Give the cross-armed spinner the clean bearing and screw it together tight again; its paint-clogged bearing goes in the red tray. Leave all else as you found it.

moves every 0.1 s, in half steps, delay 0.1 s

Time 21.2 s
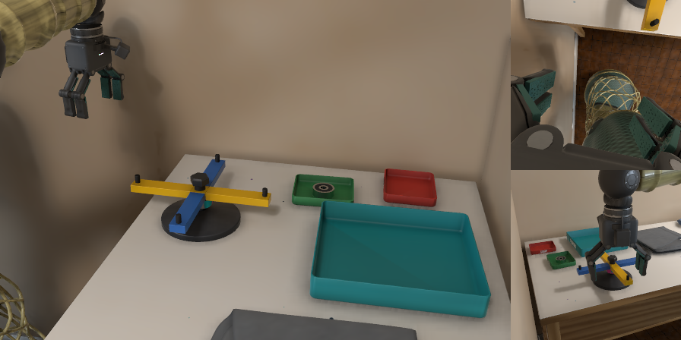C526 R416606543501600499461500408112e409545423

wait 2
R498500499 B500500501
B501500503
R498500499 B502500505
R499500497500502500500 B502500507
R499500494 B502500508
R497500493500502500500 B502500509
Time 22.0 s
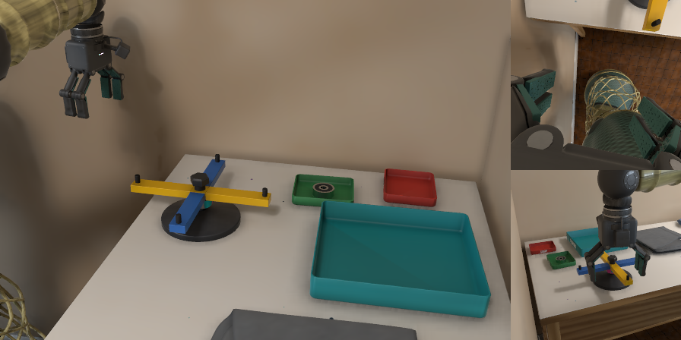C526 R416606544501600499462500408112e411545424

R497500491500504500500 B503500510
R497500491500504500500 B503500512
R496500488500504500500 B503500514
R496500488500504500500 B504500515
R496498485500506500500 B505500515
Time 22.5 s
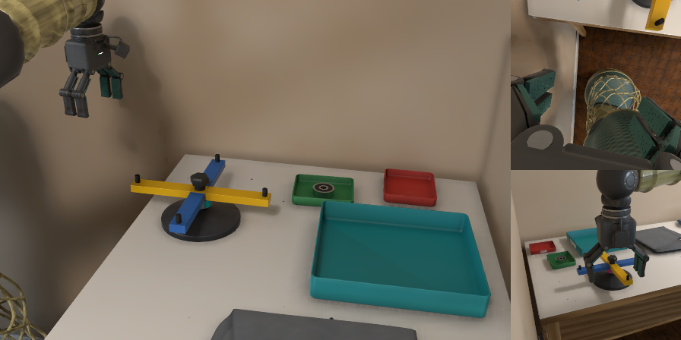C526 R415606545501600500463500407112e415545425

R498500482500506500500 B505500516
R496500481500506500500 B505500518
R496500481499506502500 B505500519
R497500479499506502500 B505500520
R497498476500508500500 B506500521
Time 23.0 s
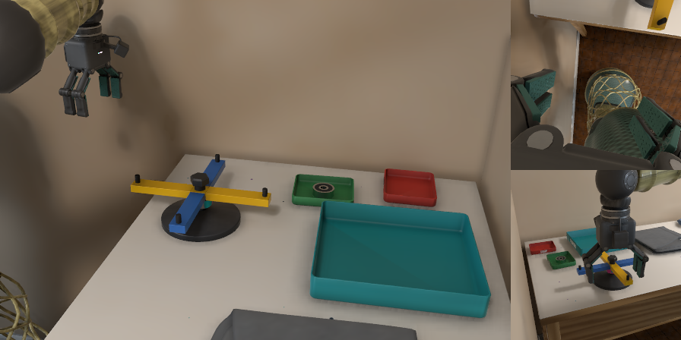C526 R415606546501600500464500407112e422544426

R497498476500508500500 B506500522
R497500476500508500500 B506500522
R495500475500508500500 B506500523
R497498472500508500500 B506500523
R497500472500510500500 B507500524
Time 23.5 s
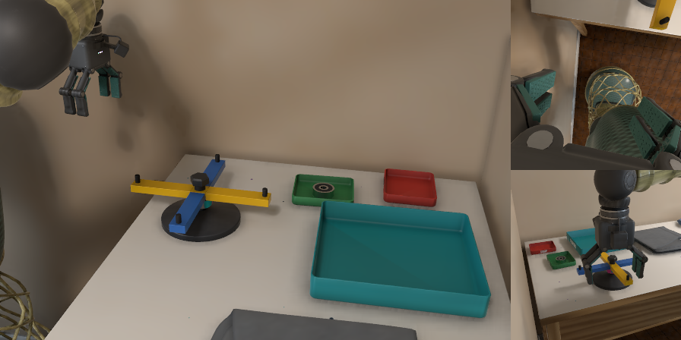C526 R414606546501600500465500406112e430543428

R497500472500510500500 B507500524
R496500471497508501500 B507500524
R496498471497510501500 B507500525
R496500471500510500500 B507500525
R497500469500510500500 B506500524
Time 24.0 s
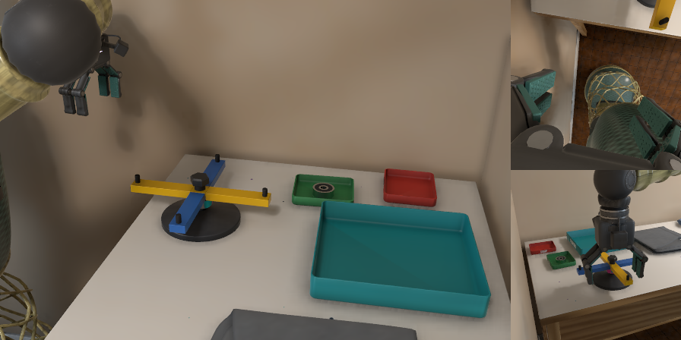C526 R414606547501600499465500406112e438542430

R497498469500510500500 B506500524
R496500471500510500500 B507500524
R499500470500508500500 B507500524
R499500470499508502500 B506500524
R497500472499510502500 B506500523
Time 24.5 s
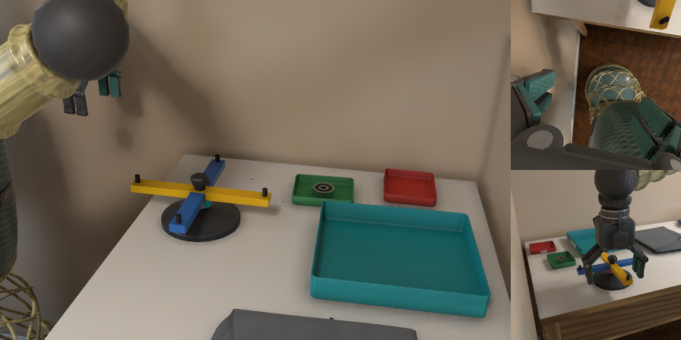C526 R414606546501600500465500406112e447542431

R497498472500510500500 B506500522
R497500472500510500500 B506500521
R497500472500508500500 B506500521
R498500474500508500500 B506500520
R500500476499508502500 B505500519
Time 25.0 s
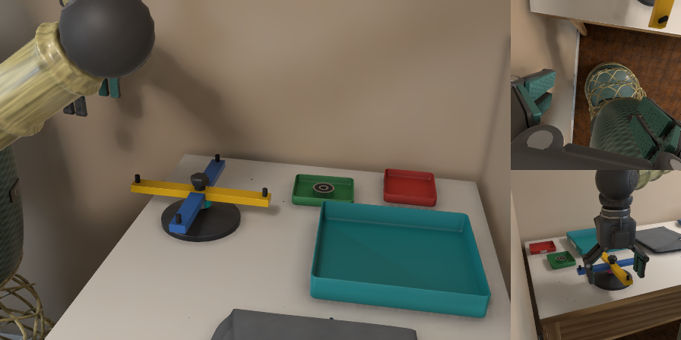C526 R414606546501600500464500407112e455541433

R500500476497508501500 B505500518
R499498477498508499500 B505500517
R499498480500508500500 B504500515
R497500479500506500500 B504500514
R499500480500506500500 B504500513
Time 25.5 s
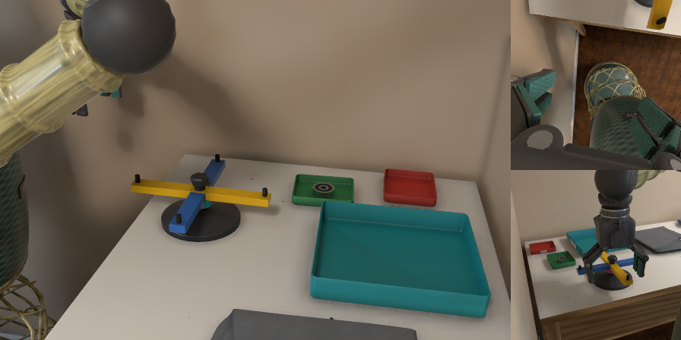C526 R415606545501600499463500407112e460541435

R501500484500506500500 B503500512
R500498486500504500500 B503500510
R497498486500504500500 B502500509
R500500486500504500500 B502500507
R501500488500504500500 B502500506
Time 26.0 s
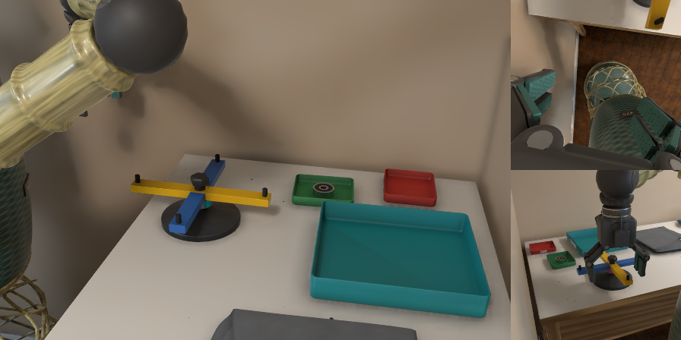C526 R415606544501600500463500407112e464541435

R501500491 B501500504
R501500496500502500500 B501500503
R501500496500502500500
R502500497
R501500496500502500500
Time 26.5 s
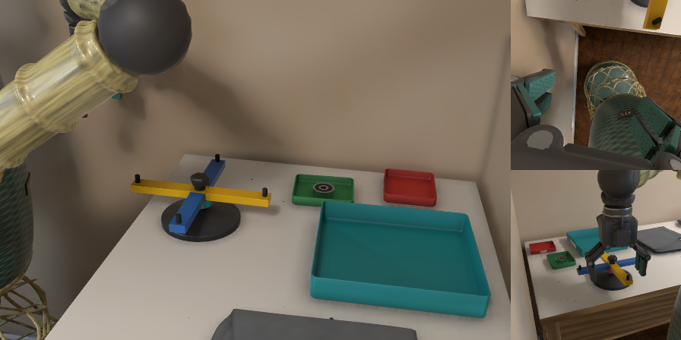C526 R416606543501600500462500408112e465541435

hold
hold
hold
R507500497500534500500
R514500490500570500500
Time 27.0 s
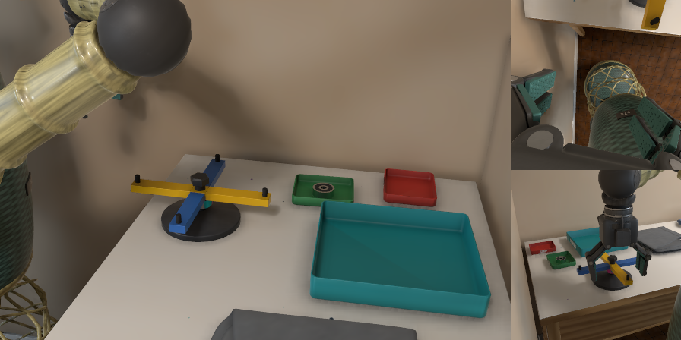C526 R416606543501600500461500408112e465541434

R521498483500582500500
R528500480500582500500
R539500478500582500500
R544500474500582500500
R551500467497582501500
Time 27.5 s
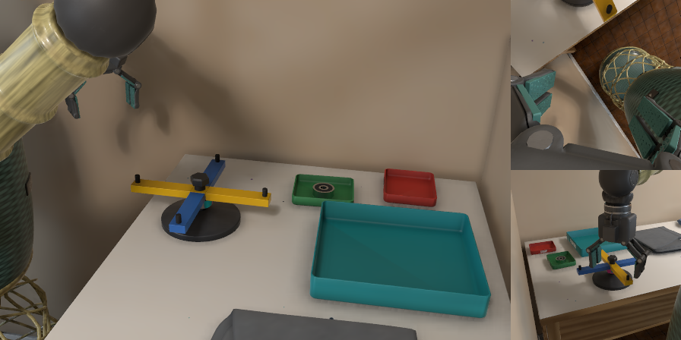C526 R422607538500600500410500457112e455532424

R556502463497582501500e466490450
R561502460498580499500e467496449
R565502457499580497500e464494449
R568500457499582497500
R568500457498582499500
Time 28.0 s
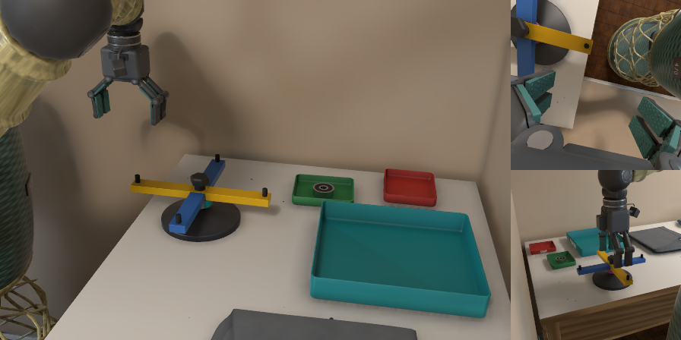C526 R438607528499600500406500533112e445529410

R568502457498582499500
R568502457498582499500
R568502457498582499500
R564502459498582499500
R558502465499582497500e474488485
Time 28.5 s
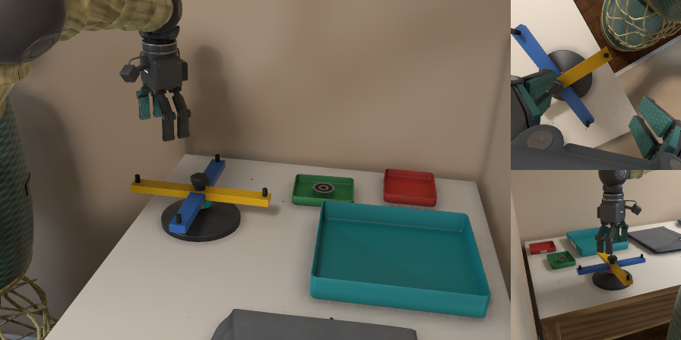C526 R457608516499600500457499590112e436527400

R550502469499582497500
R542502473498580499500
R535502478498580499500
R527500482497580498500e472470512
R521498487498580499500e491492503
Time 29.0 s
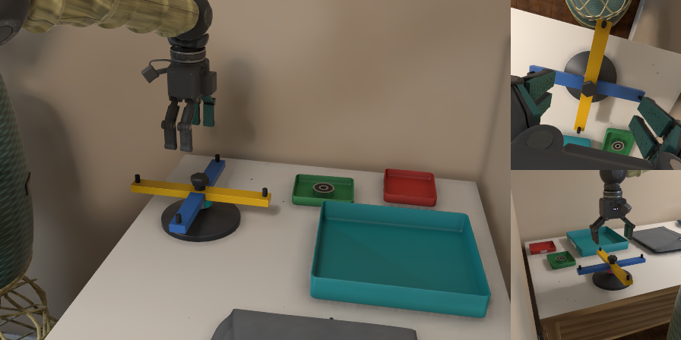C526 R470608508499600501534499594112e428523398

R516500491500582500500e494496501
R512502493500576500500e502506497
R504498498498546499500e509510494
R500500500498516499500
hold
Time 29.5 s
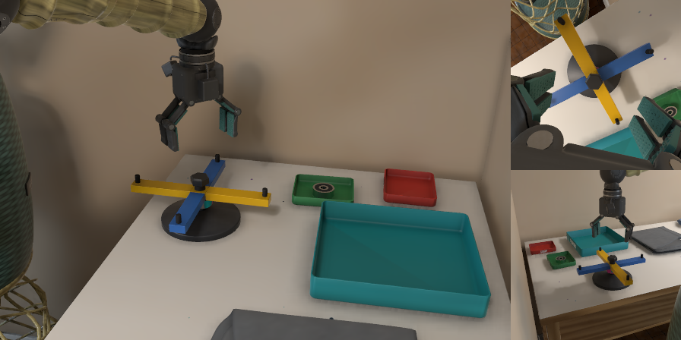C526 R473608505500600500585500553112e427522398

hold
hold
hold
R500514500500508500480
R497528501500516500460
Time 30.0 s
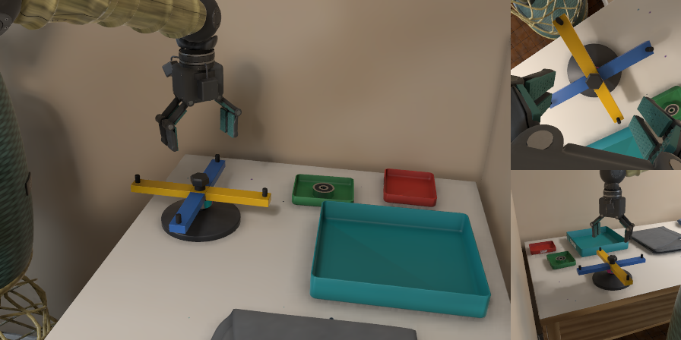C526 R473609505500600500586500552112e427522398

R497542501500520500500
R496550499500520500460
R497550498500520500473
R498544499500518500488
R499534502500512500500
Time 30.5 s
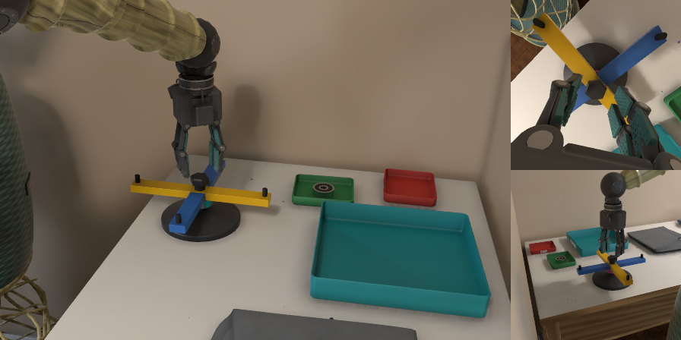C526 R473621505500600500594500535050e429521401

R499526502
R498518499
R500510500
R500504500
hold
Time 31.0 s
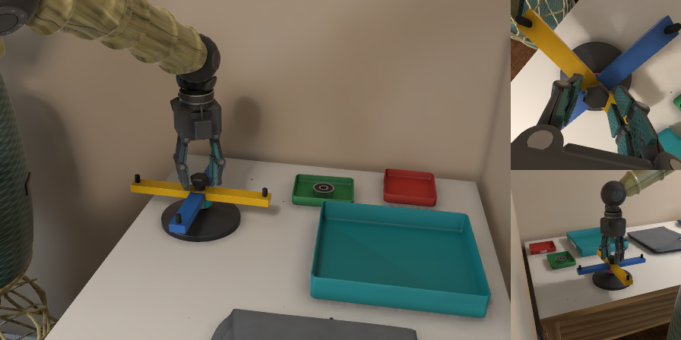C526 R473627505500600500595500532050e431521403

hold
R499500502500500500472
hold
hold
hold
hold
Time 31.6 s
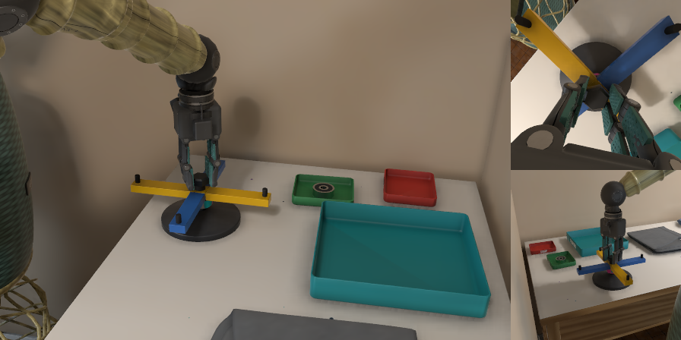C526 R473627505500600500595500532032e431521403

hold
R500500500500456500500e519530479
R500500500500412500500
R500500500500396500500
R499500502500396500500
R499500502500394500500
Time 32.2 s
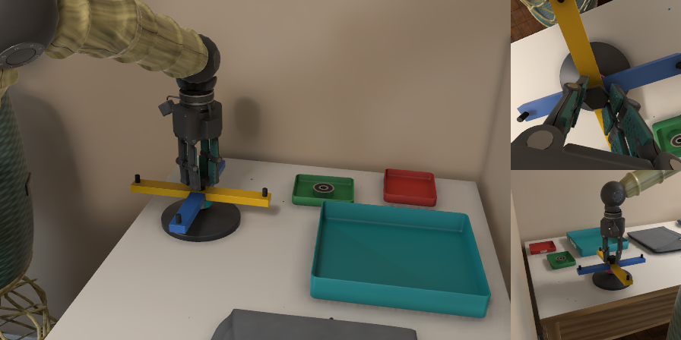C526 R473627505500600500567500574032e436529398

R499500502502394501500
R499500502502394501500
R499500502500396500500e526548479
R499500502500396500500
R499500502502396501500
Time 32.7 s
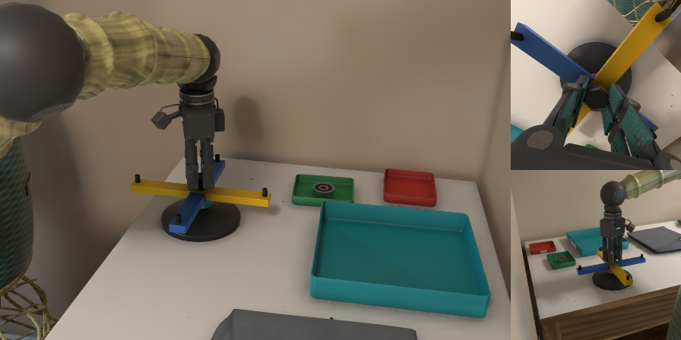C526 R473627505500600500474501597032e443542392

R499500502502396501500
R499500502502396501500
R497500501502396501500
R497500501502396501500
R499500502502396501500e518540491
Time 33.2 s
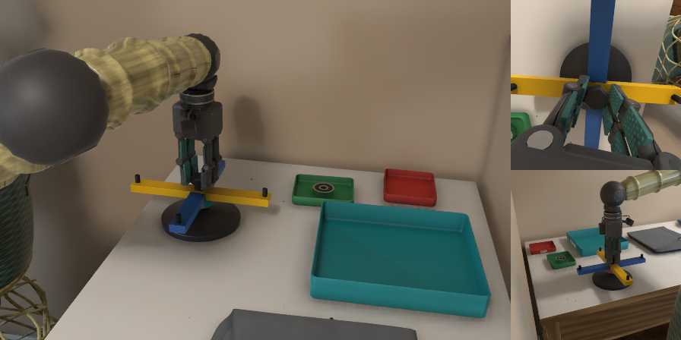C526 R473626505500600500405500533032e448551389

R499500502502396501500
R499500502502396501500
R499500502502398501500
R499500502502396501500
R499500502502396501500e514534493
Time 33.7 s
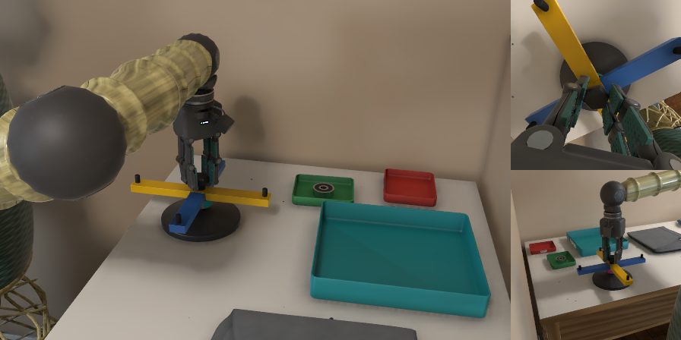C526 R473626505500600499421500439032e452560387

R499500502502396501500
R499500502502396501500
R499500502502396501500
R499500502502396501500
R498500503502396501500e512532496
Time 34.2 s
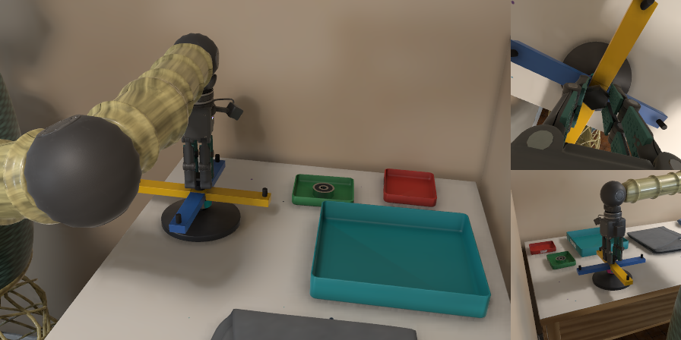C526 R473626505501600499507499400032e455567386

R498500503502404501500
R498502503502440501500
R498502503502478501500
hold
hold
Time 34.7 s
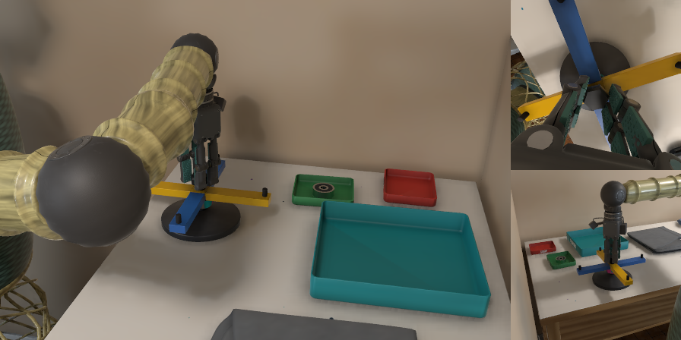C526 R473626505501600500567499426032e457572386

R499500502500500500500
hold
hold
hold
R499500502500500500514
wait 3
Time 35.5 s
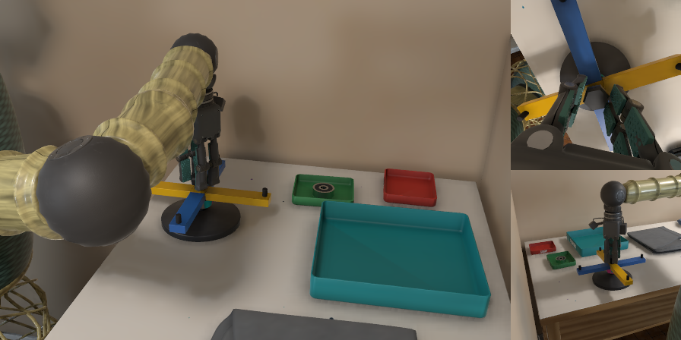C526 R473626505501600499568499426046e457572386

R500500500500504500500
R499500502501536503500
R499500502501576503500
R499500502500600500500
R499498502500606500500e490478500
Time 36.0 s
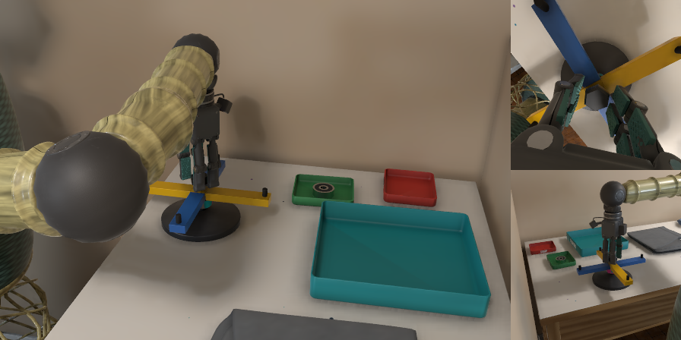C526 R473626505500600500544500410046e457570386

R499498502500606500500
R502500501500606500500
R500500500499604502500
R500498500499606502500
R500498500498606499500e488474504
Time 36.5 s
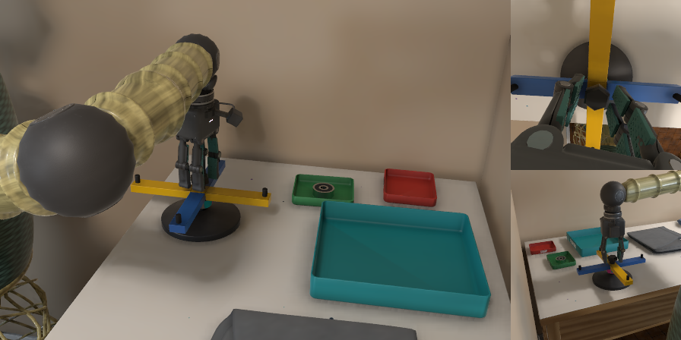C526 R473626505500600500448500414046e453563387

R500500500498606499500
R499500502500606500500
R499498502500606500500
R500498500500606500500e485470504
R500498500500606500500
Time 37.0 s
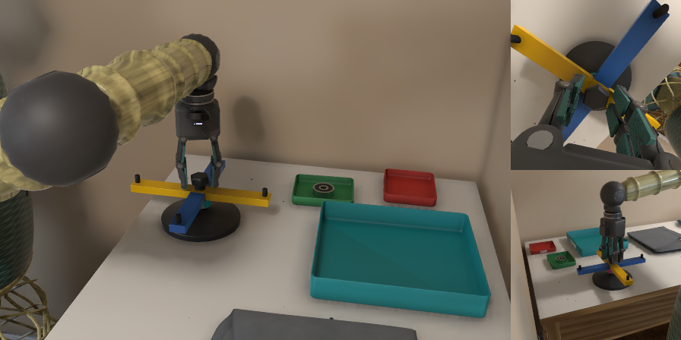C526 R473626505500600500400500498046e450555388

R500500500499606502500
R499500502499606502500
R499498502498606499500e483466510
R500498500498606499500
R500498500500606500500
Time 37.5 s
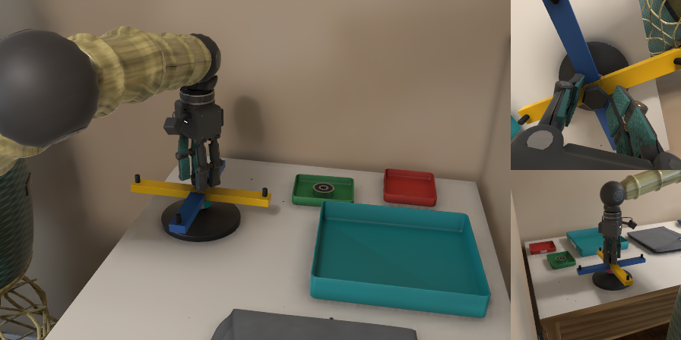C526 R473626505500600500445500583046e445545391

R500498500500606500500
R500498500500608500500
R500500500500606500500e474456521
R499500502500606500500
R500498500498606499500
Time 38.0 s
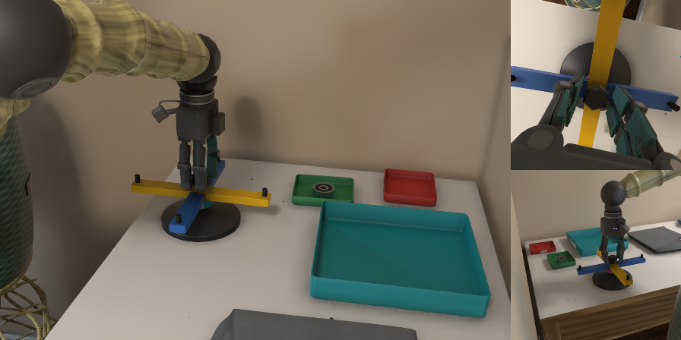C526 R473626505500600501541500591046e438534395

R500496500497606501500e469450532
R502498501500606500500
R502500501500574500500
R499498502500530500500
hold
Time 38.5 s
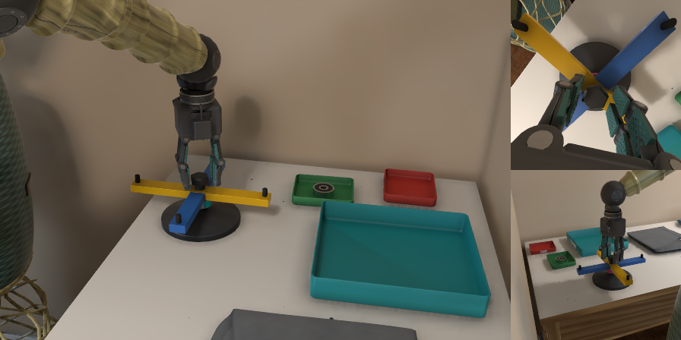C526 R473626505500600500597500523046e430521404

R500500500500500500476
R498500499
hold
hold
R502500501500498500500
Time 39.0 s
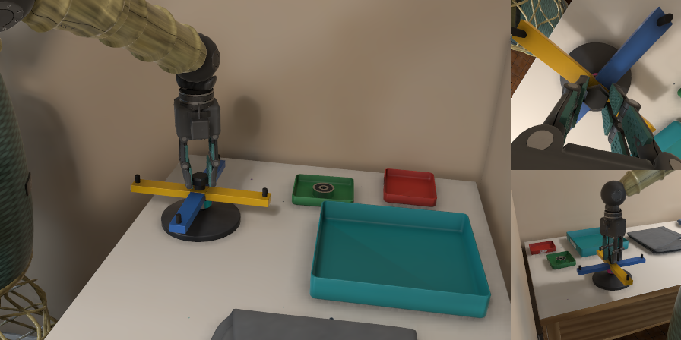C526 R473626505500600500598500520032e430521404

R502500501500468500500
R500500500500424500500
R500500500500400500500
R499500502500394500500
R499500502500392500500
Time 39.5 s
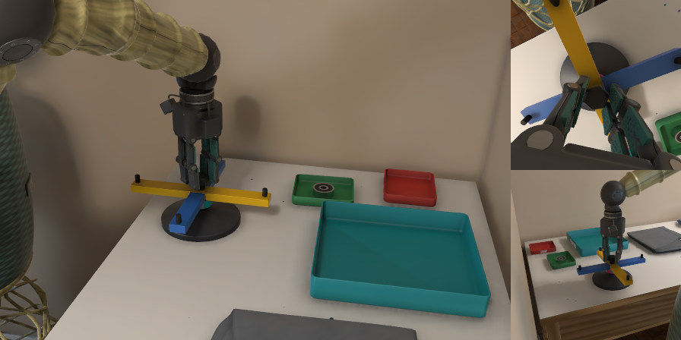C526 R473626505500600500572500570032e434527399

R499500502500392500500e535556470
R499500502500394500500
R499502502502394501500
R499502502503394499500
R499502502503394499500
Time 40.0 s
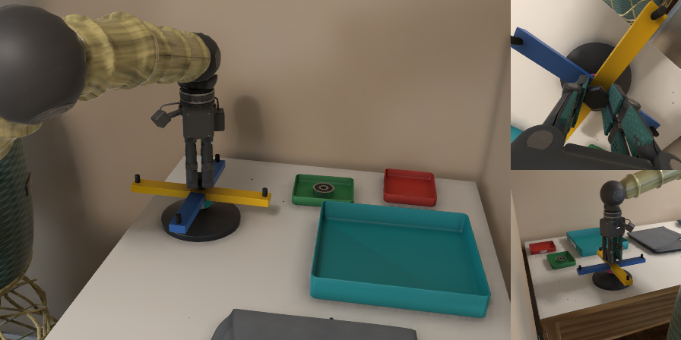C526 R473626505500600500479500598032e442541393

R499502502502392501500
R499502502502394501500
R499502502503394499500
R499502502502394501500e521542487
R499502502502392501500
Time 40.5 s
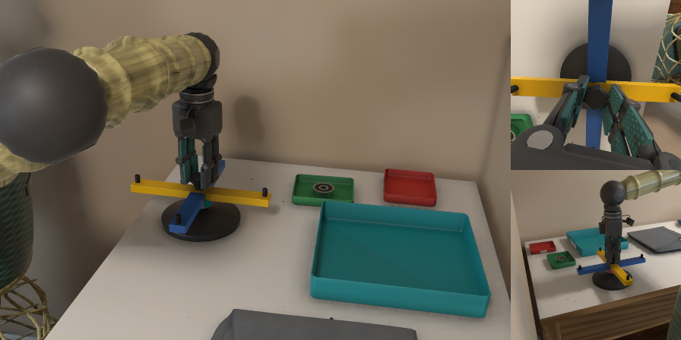C526 R473626505500600499406501535032e447550389

R499502502502394501500
R498502503502394501500
R498502503502394501500
R498502503502394501500e517540492
R498502503502392501500
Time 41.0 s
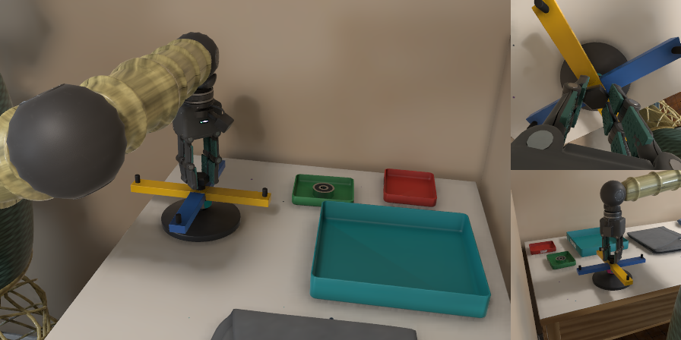C526 R473626505501600499421500439032e452559387

R498502503502394501500
R498502503502394501500
R498502503501394503500
R498502503501394503500
R498502503501392503500e514534497
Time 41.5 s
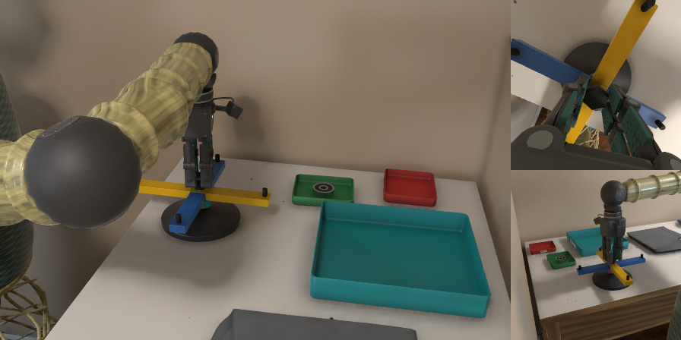C526 R473626505501600500509499400032e455567386

R498502503501394503500
R498502503501424503500
R498502503501468503500
hold
hold
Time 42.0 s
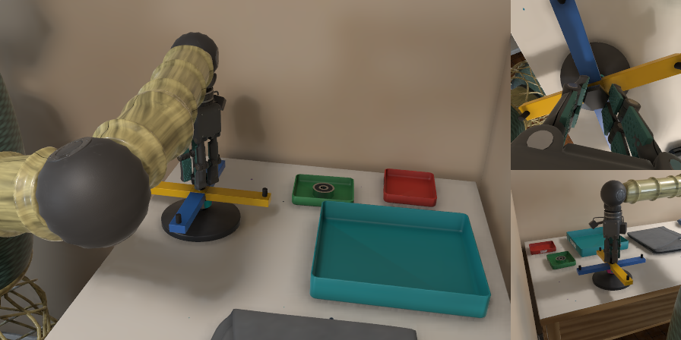C526 R473626505501600500567499426032e457573386

R499500502500500500500
hold
hold
hold
R499500502500500500514
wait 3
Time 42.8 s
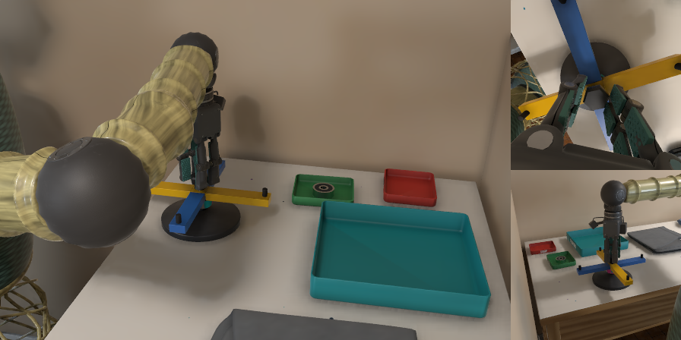C526 R473626505501600500567499426046e457573386

R500500500500508500500
R499500502501544503500
R499500502501582503500
R499500502499602502500
R499500502498604499500e491474503
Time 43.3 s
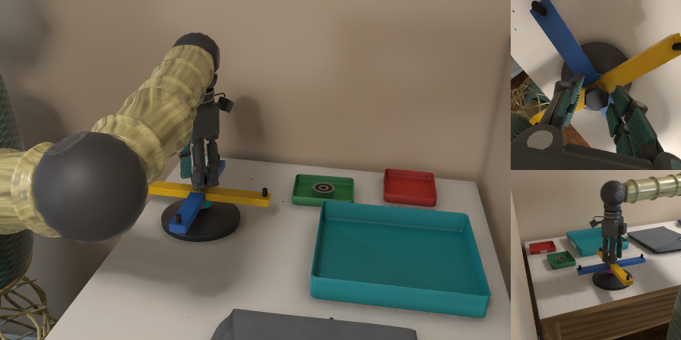C526 R473626505500600500540500408046e456570386

R499500502498606499500
R500500500500606500500
R500498500500606500500e489476502
R500498500500606500500
R500500500500606500500
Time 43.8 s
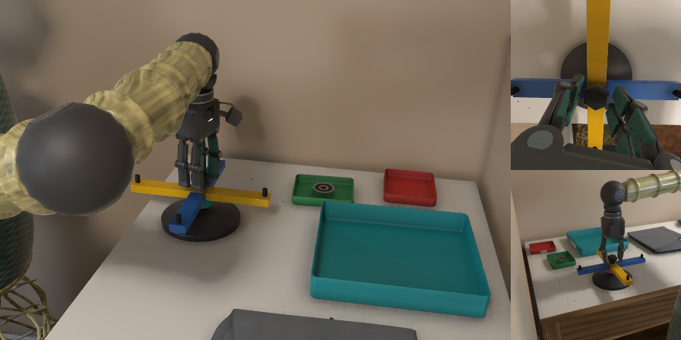C526 R473626505500600500445500417046e453563387

R500500500499606502500
R499498502499606502500
R499498502500606500500e487472505
R500498500500608500500
R500500500500608500500
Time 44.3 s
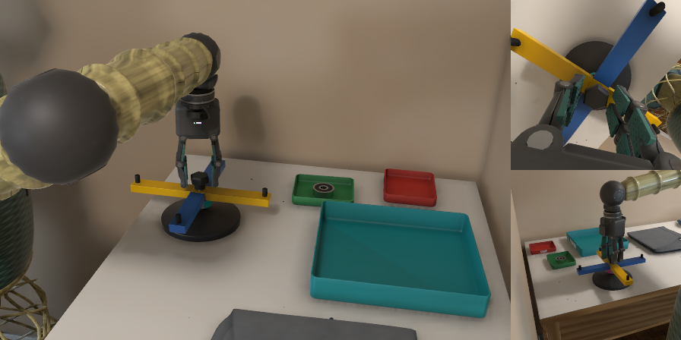C526 R473626505500600500400500501046e450555388

R500500500498606499500
R499498502498606499500e483468510
R499498502500606500500
R500500500500606500500
R500498500500606500500
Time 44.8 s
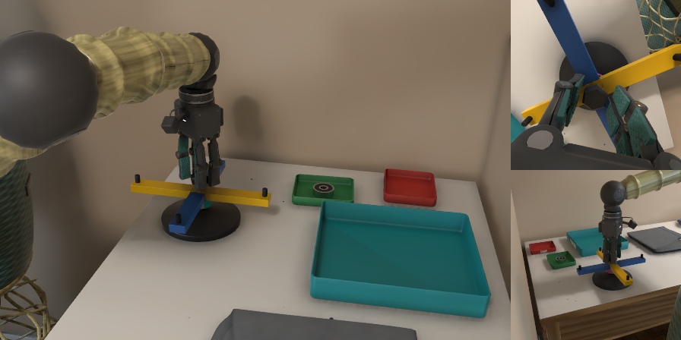C526 R473626505500600500449500586046e445546391

R500498500499604502500
R500498500499606502500
R500500500500606500500e475456519
R499498502498606499500
R500498500498606499500
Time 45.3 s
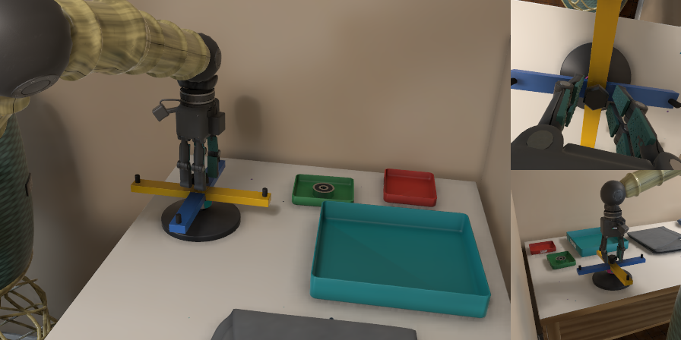C526 R473626505499600500545500589046e438533395

R502498501500604500500e467452531
R500498500500602500500
R500498500500566500500
R499498502500524500500
R500500500500504500500
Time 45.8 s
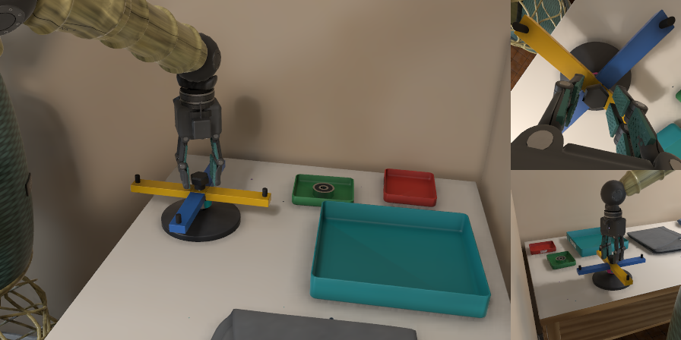C526 R473626505500600500598500522046e430521403

R500502500500500500476
R499500502
hold
hold
R502500501500494500500
